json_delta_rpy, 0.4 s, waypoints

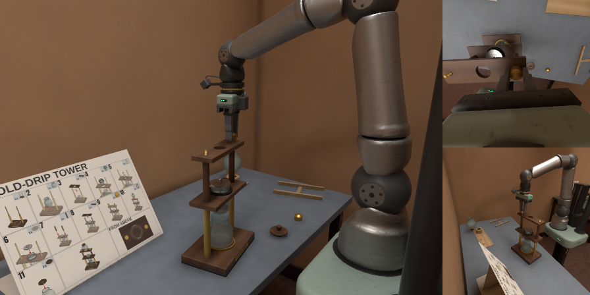R 451 -13 337, 0 0 -100, 26 -97 0, 27. Base. Camera -99 708 550, 61 -75 -27, -77 -63 0

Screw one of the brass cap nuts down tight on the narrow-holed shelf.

{"arm": {"position": {"x": -1.0, "y": -0.1, "z": 0.6}, "grip": 0.34}, "base": {"forward": 0.0, "left": 0.5, "turn_left": 0.0}}
